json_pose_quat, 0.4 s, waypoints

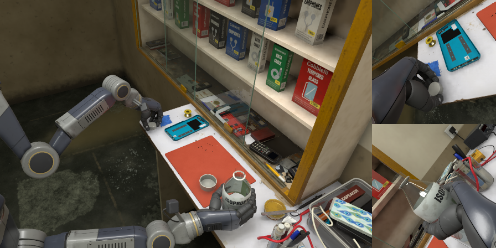R 614 -251 98, 88 48 7, 47 -88 8, 40, tips 18 20 123, 21 78 125, 5 71 123, -12 72 121, -27 82 108. L 560 195 15, 0 0 -100, -97 -26 0, 26, tips 15 -25 124, 21 -66 125, 4 -68 125, -13 -60 122, -28 -62 109. Camera 263 -586 699, 38 67 -63, 87 -49 0
{"right": {"position": [0.614, -0.251, 0.098], "rotation": [0.151, -0.655, -0.196, -0.714], "gripper": 0.040, "thumb": [0.018, 0.020, 0.123], "index": [0.021, 0.078, 0.125], "middle": [0.005, 0.071, 0.123], "ring": [-0.012, 0.072, 0.121], "little": [-0.027, 0.082, 0.108]}, "left": {"position": [0.560, 0.195, 0.015], "rotation": [0.001, 0.793, -0.609, 0.001], "gripper": 0.026, "thumb": [0.015, -0.025, 0.124], "index": [0.021, -0.066, 0.125], "middle": [0.004, -0.068, 0.125], "ring": [-0.013, -0.060, 0.122], "little": [-0.028, -0.062, 0.109]}}

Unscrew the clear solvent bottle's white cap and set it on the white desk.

{"right": {"position": [0.615, -0.251, 0.097], "rotation": [0.151, -0.655, -0.195, -0.714], "gripper": 0.085, "thumb": [0.015, -0.008, 0.123], "index": [0.021, 0.103, 0.124], "middle": [0.005, 0.099, 0.125], "ring": [-0.012, 0.097, 0.122], "little": [-0.028, 0.099, 0.105]}, "left": {"position": [0.560, 0.195, 0.023], "rotation": [0.001, 0.793, -0.609, 0.000], "gripper": 0.046, "thumb": [0.015, -0.015, 0.124], "index": [0.021, -0.079, 0.125], "middle": [0.004, -0.076, 0.125], "ring": [-0.013, -0.075, 0.122], "little": [-0.028, -0.078, 0.109]}}
